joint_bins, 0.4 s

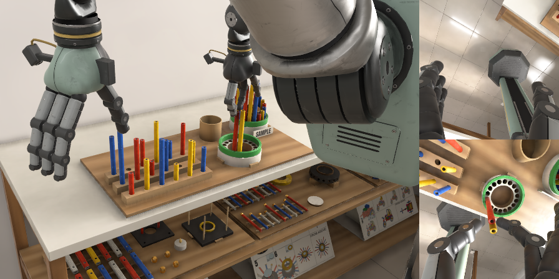R joints 120 47 -126 128 -71 6 -109, 421 -256 180, 1 -7 -100, 9 -99 7, 20, tips 0 -20 144, 23 94 136, 0 18 147, -23 94 136. L joints -15 136 27 134 -59 33 -110, 389 290 324, 0 0 -100, 0 -100 0, 126, tips 0 76 145, 23 -74 147, 0 -74 147, -23 -74 147. Torso joints 768. Base. Camera -41 701 633, 43 -78 -46, -86 -51 5

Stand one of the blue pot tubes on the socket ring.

127 103 138 117 131 141 147 45 128 127 129 128 130 126 128 129 128 128 130 126 127 128 128 128 128 128 128 255 128 128 128 128 128 128 128 128 128 128 128 128 128 128 128 128
